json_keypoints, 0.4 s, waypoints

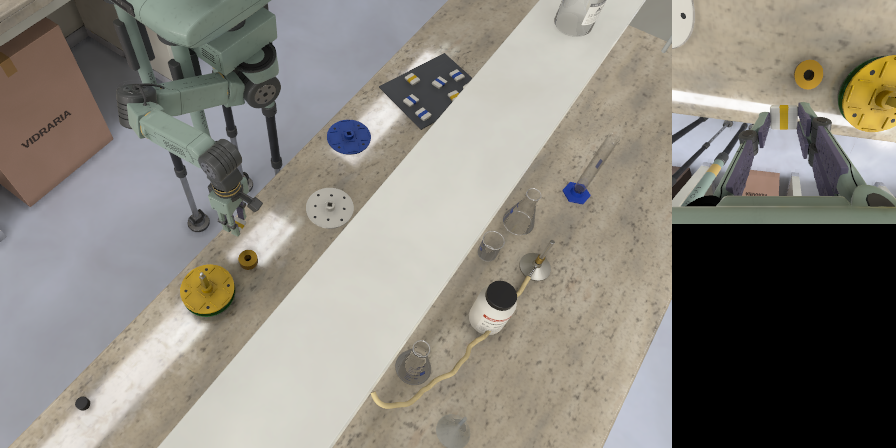R 513 -354 1003, 0 1 -100, 22 -97 -1, 35. Base. Camera 1168 -765 2219, -33 40 -86, 75 66 2
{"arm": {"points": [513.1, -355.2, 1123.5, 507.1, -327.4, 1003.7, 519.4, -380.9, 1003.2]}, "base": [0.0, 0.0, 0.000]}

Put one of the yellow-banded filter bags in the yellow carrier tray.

{"arm": {"points": [521.0, -481.0, 1119.3, 518.6, -454.8, 999.3, 523.8, -507.2, 999.3]}}
